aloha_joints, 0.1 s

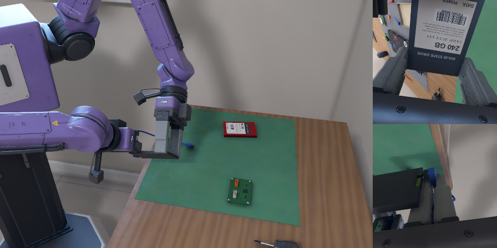R joints 99 -11 72 77 127 48 94, 341 279 97, -33 60 -73, -73 -65 -21, 7. L joints 160 14 -36 135 101 -59 -64, 422 328 120, 60 -49 -63, -29 60 -74, 69. Torso joints 690. Camera 989 17 669, -68 44 -59, 54 84 0
[2.791, 0.249, -0.636, 2.355, 1.756, -1.029, -1.113, 0.73, 1.725, -0.187, 1.262, 1.339, 2.210, 0.843, 1.649, 0.07, 0.690]

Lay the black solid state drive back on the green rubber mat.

[2.791, 0.249, -0.637, 2.354, 1.755, -1.031, -1.110, 0.63, 1.724, -0.195, 1.263, 1.325, 2.204, 0.835, 1.644, 0.00, 0.690]
